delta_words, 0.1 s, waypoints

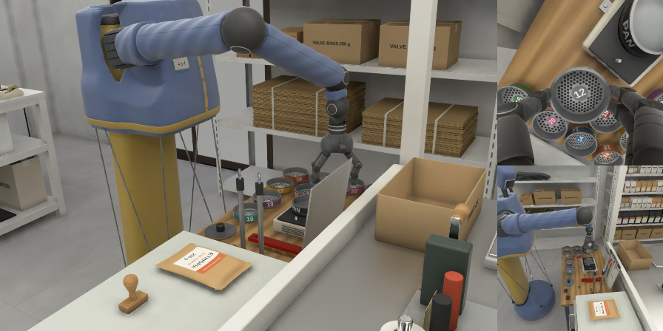R 277 697 1637, 0 100 -1, -100 0 -3, 94, tips 0 -60 177, 15 56 178, -15 57 178. Base. Camera 1556, -1 36 93, 100 4 0

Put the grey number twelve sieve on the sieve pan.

R left 32 up 31 near 45 cw 22 close 15t500531497i500475498m500475498 B499500500
